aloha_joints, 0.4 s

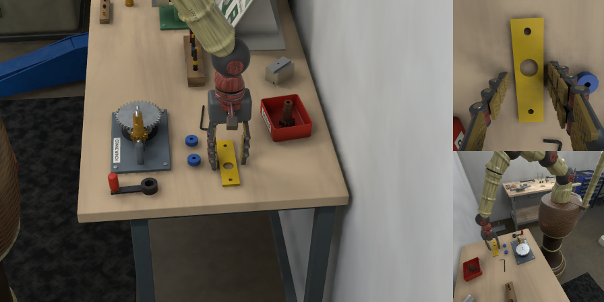R joints 12 54 12 85 1 29 -83, 657 -136 22, -1 0 -100, -94 35 1, 54. Torso joints 409. Camera 69 -1293 1181, 34 67 -66, 90 -44 1
[0.216, 0.939, 0.212, 1.488, 0.009, 0.503, -1.442, 0.41, 0.409]

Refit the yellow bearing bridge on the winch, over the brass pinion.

[0.217, 0.939, 0.212, 1.488, 0.009, 0.504, -1.442, 0.22, 0.409]
